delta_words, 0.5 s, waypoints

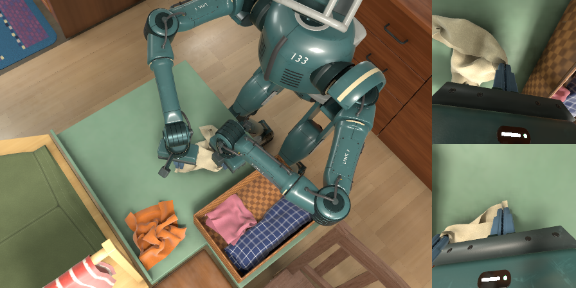R -61 1199 481, 0 100 -1, -98 0 18, 2. L 78 1170 473, 0 100 1, 61 1 -79, 2. Base. Camera 1212, 4 91 42, 100 -4 0

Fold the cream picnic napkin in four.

R left 20 up 40 away 20 tipaway 1 cw 9 close 2 L left 13 up 27 near 5 close 2
